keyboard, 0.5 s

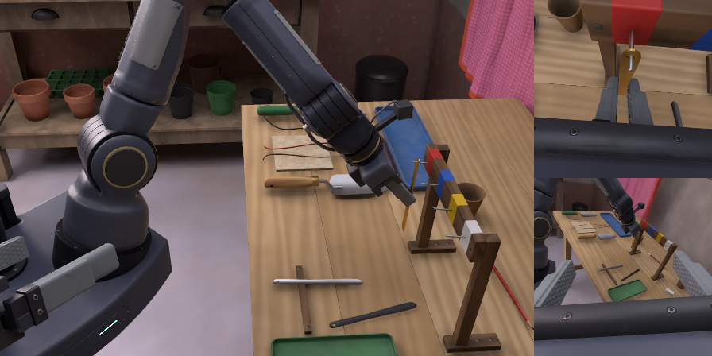R -177 346 354, 54 21 82, 82 -35 -45, 110. L 241 623 789, 64 77 4, 6 0 -100, 10. Camera 773, 0 60 80, 100 0 0

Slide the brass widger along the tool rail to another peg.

L> d9 f2 z20
